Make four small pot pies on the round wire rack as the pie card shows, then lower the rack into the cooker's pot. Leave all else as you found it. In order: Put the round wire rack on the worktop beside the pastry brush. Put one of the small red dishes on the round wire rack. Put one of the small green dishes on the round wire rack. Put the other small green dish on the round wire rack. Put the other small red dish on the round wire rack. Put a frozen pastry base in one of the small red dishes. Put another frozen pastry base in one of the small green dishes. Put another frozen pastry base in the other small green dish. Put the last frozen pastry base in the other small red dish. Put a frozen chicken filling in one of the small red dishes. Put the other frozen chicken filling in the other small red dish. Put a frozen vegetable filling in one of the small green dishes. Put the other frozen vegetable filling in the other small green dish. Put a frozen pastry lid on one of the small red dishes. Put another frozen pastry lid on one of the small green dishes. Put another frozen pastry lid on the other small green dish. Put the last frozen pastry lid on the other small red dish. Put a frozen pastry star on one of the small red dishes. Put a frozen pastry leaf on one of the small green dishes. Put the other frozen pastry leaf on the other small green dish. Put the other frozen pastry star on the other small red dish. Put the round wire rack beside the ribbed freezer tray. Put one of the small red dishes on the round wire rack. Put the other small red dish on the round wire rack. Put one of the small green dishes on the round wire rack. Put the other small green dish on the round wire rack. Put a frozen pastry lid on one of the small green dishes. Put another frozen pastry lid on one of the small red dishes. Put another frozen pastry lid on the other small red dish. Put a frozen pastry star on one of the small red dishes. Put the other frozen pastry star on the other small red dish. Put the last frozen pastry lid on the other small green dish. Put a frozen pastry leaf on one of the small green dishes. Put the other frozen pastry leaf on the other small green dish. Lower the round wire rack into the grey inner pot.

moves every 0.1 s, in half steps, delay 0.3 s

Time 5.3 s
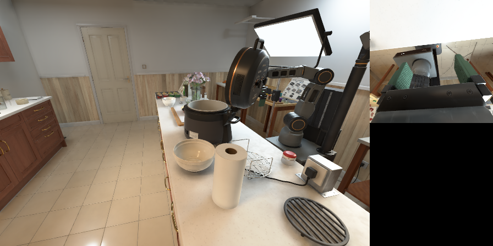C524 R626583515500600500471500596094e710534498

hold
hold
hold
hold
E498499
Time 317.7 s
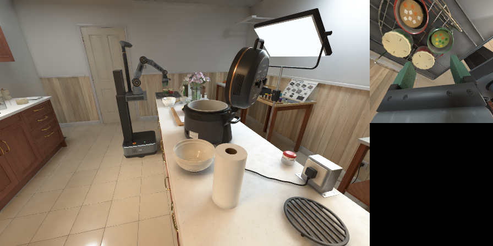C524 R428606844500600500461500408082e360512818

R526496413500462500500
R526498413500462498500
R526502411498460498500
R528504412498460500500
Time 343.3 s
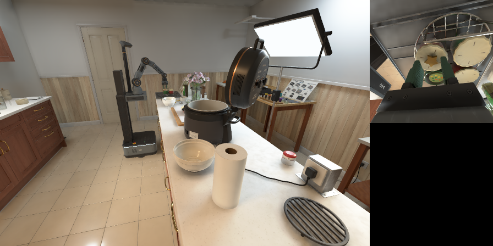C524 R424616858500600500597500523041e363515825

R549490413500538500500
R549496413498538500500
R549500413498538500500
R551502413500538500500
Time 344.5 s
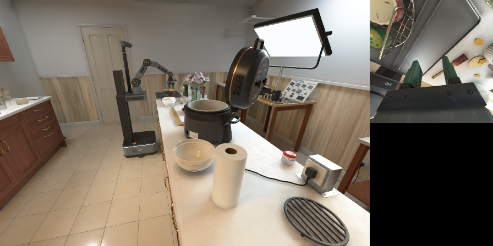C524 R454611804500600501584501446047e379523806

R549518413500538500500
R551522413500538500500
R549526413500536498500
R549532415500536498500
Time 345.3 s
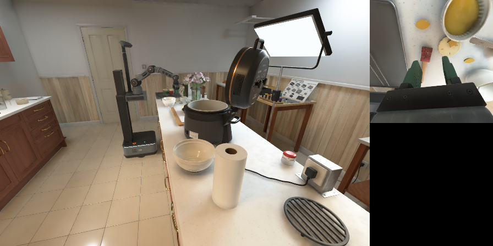C524 R474620767500600501543501410047e397548788

R508530489500506498500
R504510497
hold
hold
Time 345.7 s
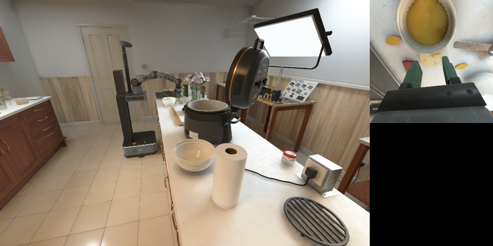C524 R479631758500600501530501405047e402561784

hold
hold
R500514500500496500500
R500528502500494500500
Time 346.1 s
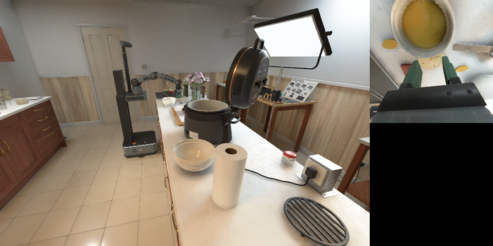C524 R480631757500600500529500404047e402561784

R502534502500494500500
R502530502500496500500
R500524500
R500516500
R500510500
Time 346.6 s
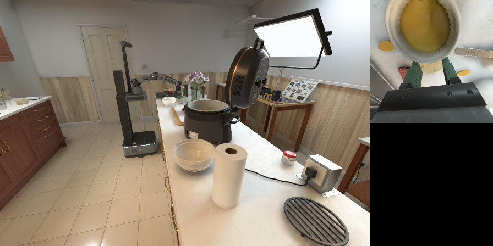C524 R480636758500600500533500406047e403564784

R500506500
R500504500
hold
R500500500500500500478
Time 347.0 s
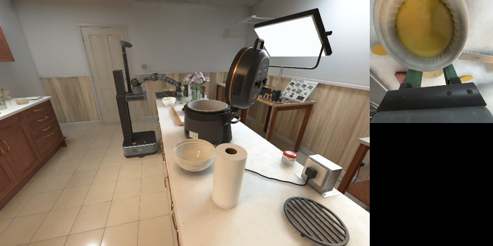C524 R480640758500600500533500406047e403566784

hold
hold
hold
hold
hold
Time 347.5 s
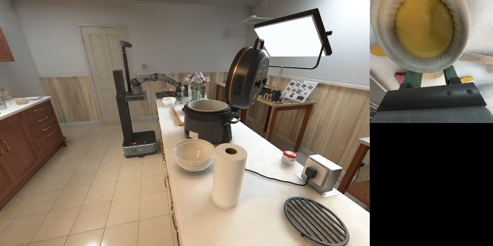C524 R480640758500600500533500406045e403566784

hold
hold
R500488500
R498468500
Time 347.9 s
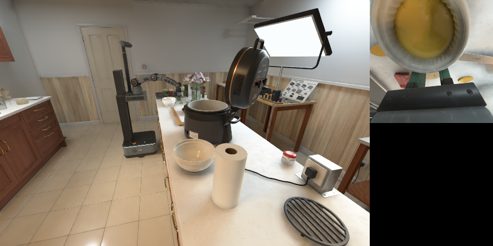C524 R480640758500600500533500406028e403566784

R498442500
R500418500
R500404500
R498396500
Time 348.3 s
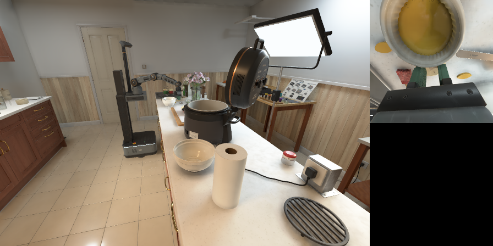C524 R480634758500600500533500406027e402562784

R495394507500502500500
R493398519500506500500
R485414545500514502500
R475436571500524502500
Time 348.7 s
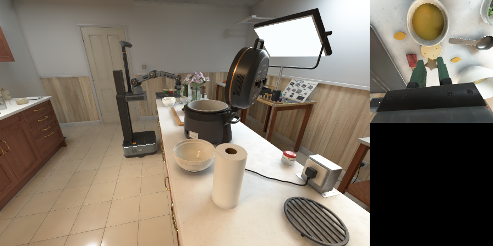C524 R480612758501600500533500405027e399554785

R468456590500530500500
R463468597500532500500
R461476599500532500500
R464478601500534502500
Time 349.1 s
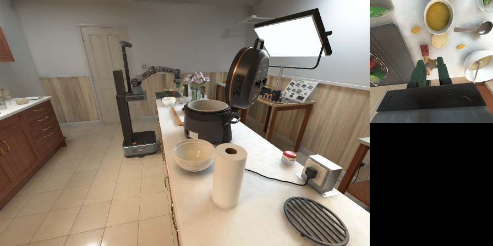C524 R475598772500600500518500402027e393540792

R464478601502534502500
R464480601502534500500
R463480599500534500500
R464478601500534502500
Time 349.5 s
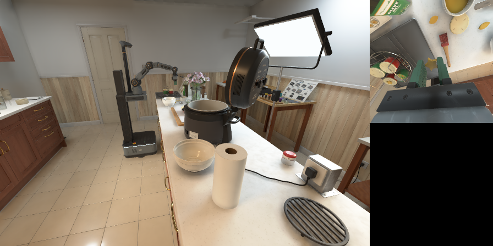C524 R467593793500600500493500400027e384528802

R466478601502534502500
R466478601502532500500
R463480599500532500500
R464480601500534500500
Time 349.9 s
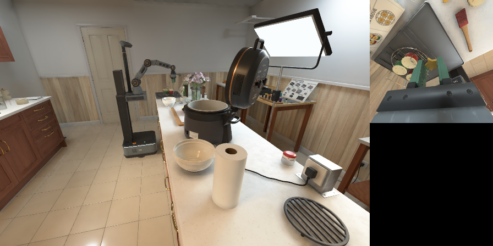C524 R460588814500600500468500405027e377521810

R465492599502534502500
R467514595502532502500
R475546573500524500500
R486578539500512500500
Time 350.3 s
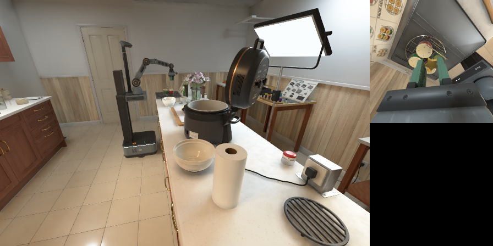C524 R452585836500600500446500416027e371518817

R496600513
R500604500
R502590500
R502572500
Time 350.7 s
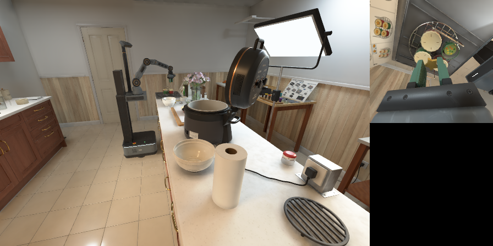C524 R449599846500600500437500422027e373520822

R500548498500502500500
hold
R500502500
hold
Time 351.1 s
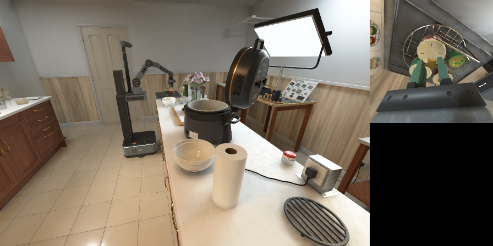C524 R449615846500600500437500422027e378524823

hold
R500508500
R500516500
R502524500
R502526502
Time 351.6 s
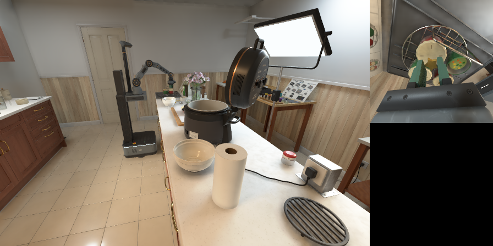C524 R449615846500600500437500423027e378524823

R500522500
R500516500500500500514
hold
hold
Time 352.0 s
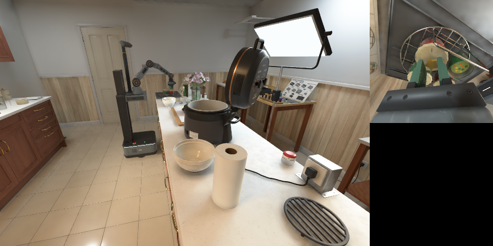C524 R449620846500600500437500423027e380526824

hold
hold
R500500500
R500496500
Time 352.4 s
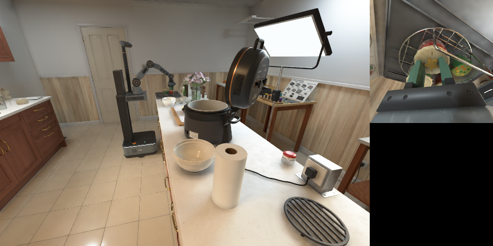C524 R449622846500600500437500423041e381526824

R500474500
R500448498
R502424489502498500500
R506416477500496500540
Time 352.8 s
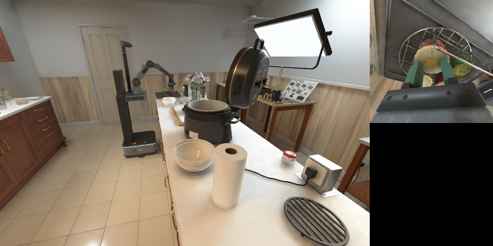C524 R449620846500600500437500423041e380526824

R517440445500492500540
R527474415500488500540
R534504397500488500540
R534518395500486500540
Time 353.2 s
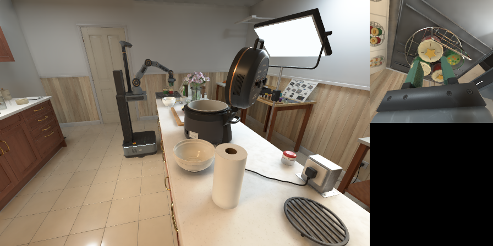C524 R451605840500600500439500421041e375521820

R532524396500486500534
R532524398498486500500
R532526398498486500500
R534524397500486498500
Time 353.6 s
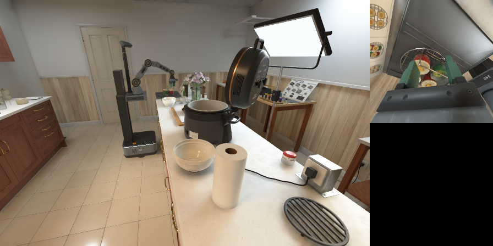C524 R457607818500600501448501415067e380523812

R534524395500486498500
R532524396498488500500
R532524398498488500500
R532524400500486498500
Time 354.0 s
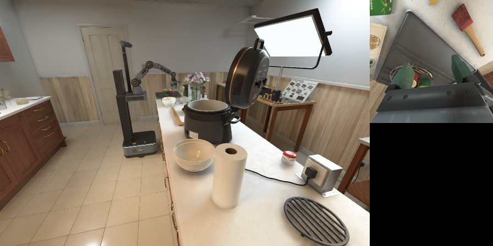C524 R464612796500600501457501410083e386529803

R532526398500486498500
R532530400500486500500
R530542410498488500500
R524556425498490498500
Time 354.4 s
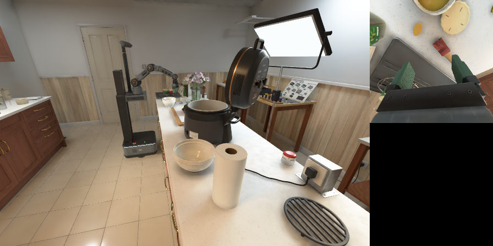C524 R471618775500600501466501406083e393539793

R515560453
R507554479500498500500
R503534495
hold
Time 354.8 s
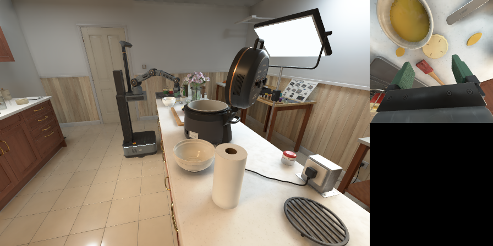C524 R476628759500600500473500404083e399553785

hold
hold
R500514500500492500500
R500528498500486500500
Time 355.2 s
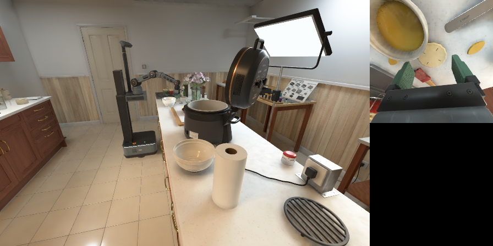C524 R476632758500600500473500404083e400556784

R498534498500486500500
R500530500500488498500
R500522500
R500516500
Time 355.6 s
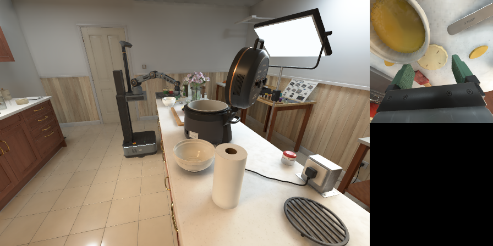C524 R476637758500600500480500402083e400558784

R500510500
R500508500
hold
hold
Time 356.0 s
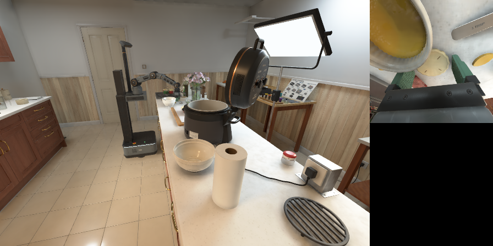C524 R476641758500600500483500401083e401560784

R500498500500500500475
hold
hold
hold
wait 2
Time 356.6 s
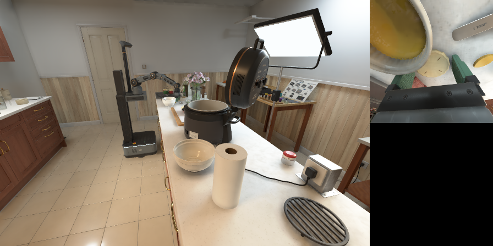C524 R476641758500600500483500401083e401560784

hold
hold
R498500500
R496498499
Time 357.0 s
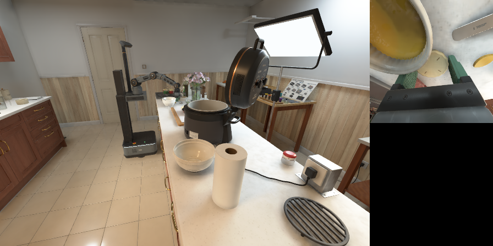C524 R476641758500600500483500401066e401560784

R491492495
R487482494
R487476494
R491484495
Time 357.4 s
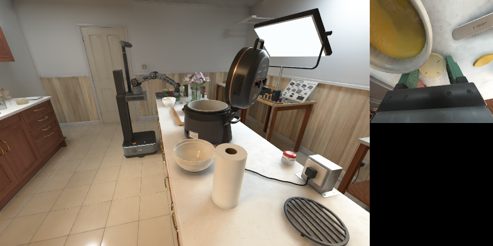C524 R475641758500600500483500401061e401559784

hold
hold
R500498500
R500494500
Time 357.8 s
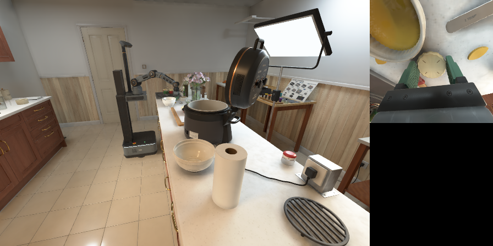C524 R473638757500600500483500401060e399555784

R500478500
R498456502
R494432511500502500500
R486418525500504500500
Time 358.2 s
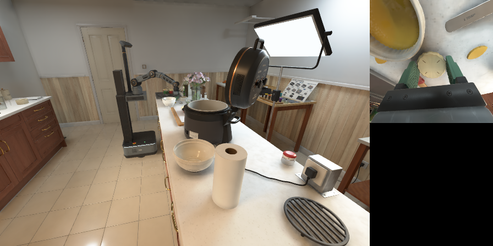C524 R473636757500600500483500401060e399554784

R470428551500508502500
R458446578500514502500
R450464593500516500500
R447476598500518500500
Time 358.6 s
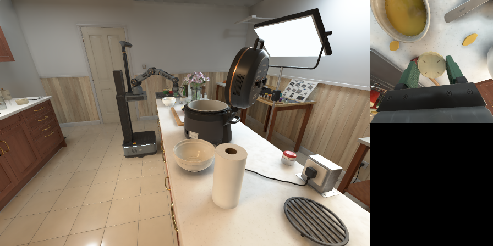C524 R470621762500600500480500402060e394543787

R445482598500518502500
R447484598500518502500
R447484598500518500500
R445482598502518500500
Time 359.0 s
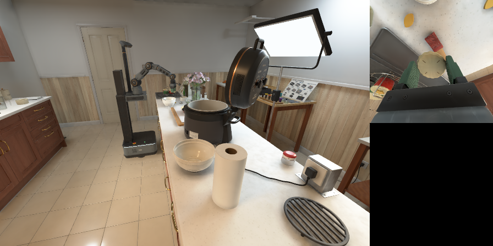C524 R459615782500600500468500405060e384528798

R445482598502518502500
R447482598500518502500
R447484600500518502500
R447482600502518500500
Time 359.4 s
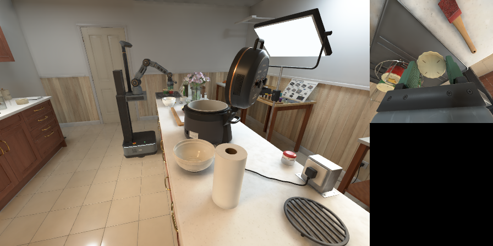C524 R448611803500600500455500411060e374519806

R445484598502518500500
R447488598500518502500
R450506593500516502500
R457526582502514502500
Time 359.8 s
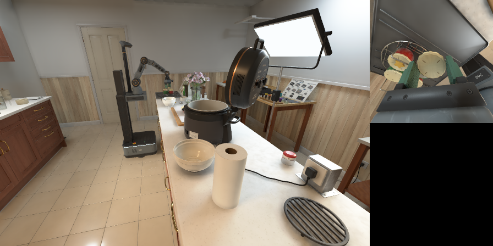C524 R436607823501600500444500417060e364514813

R472542551502510500500
R490548524
R499534506
hold
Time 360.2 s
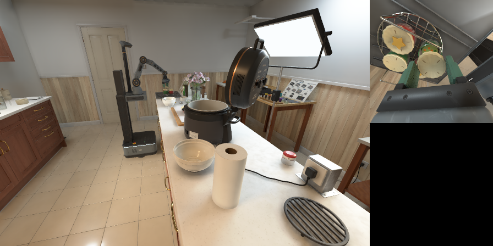C524 R428611840500600500436500423060e361513818

hold
hold
R504512497500494502500
R506524497500488502500
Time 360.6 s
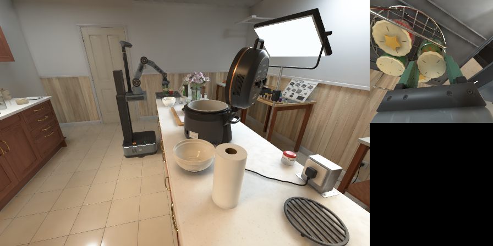C524 R427615840500600500436500424060e363514819

R506530497500488500500
R504528497500490500500
R502522498
R500514498500498500517
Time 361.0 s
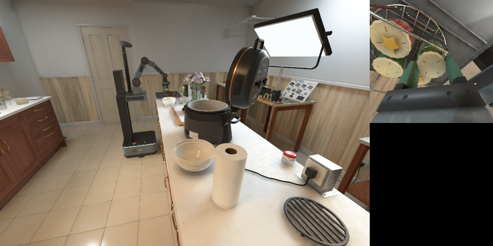C524 R428620840500600500441500420060e366516820

R500506500
R500502500
hold
hold
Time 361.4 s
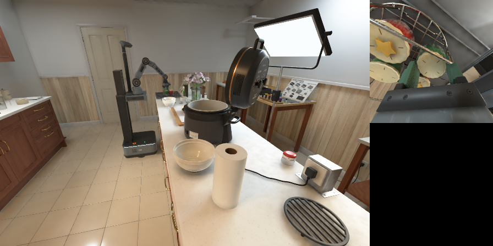C524 R428623840500600500443500418062e368517820

hold
R500496500
R500474500
R500448498500500500460
R505424493500502498460
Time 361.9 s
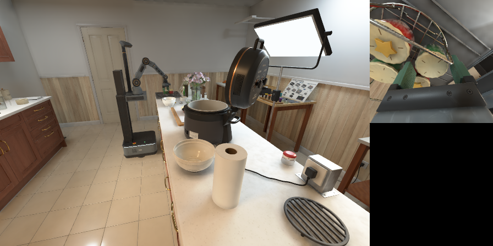C524 R428623840500600500443500418077e368517820

R516416485500504500460
R539434463500510500500
R559464442500518500462
R571496428500522502500
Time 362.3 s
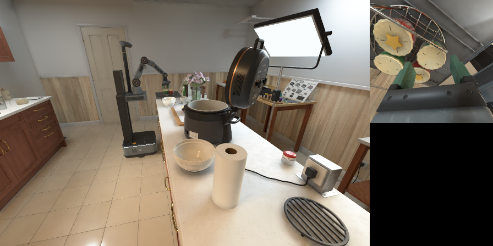C524 R429611839500600500442500419077e361513817

R573516425500522500500
R573528427498520500500
R573534427498520500500
R573536427500520500500
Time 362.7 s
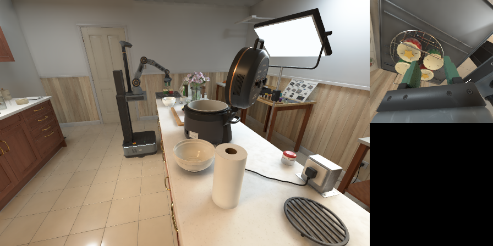C524 R442605826500600501432500427043e369516814

R573536427500520498500
R573536427500520498500
R574536429500522498500
R574538429500522498500
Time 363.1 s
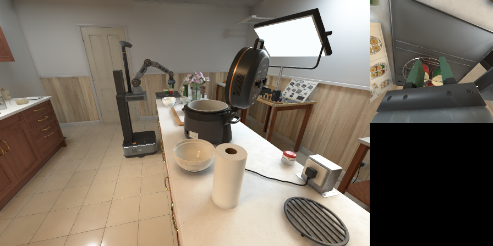C524 R457612811499600501422500438036e382526809

R572542430498520498500
R566548435498518500500
R559552442500516500500
R544552456500512498500
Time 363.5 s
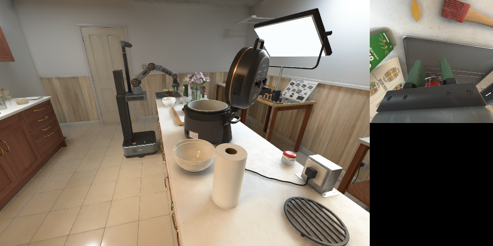C524 R472619796500600501413500451036e395540802

R526548473500508498500
R513530490
hold
hold
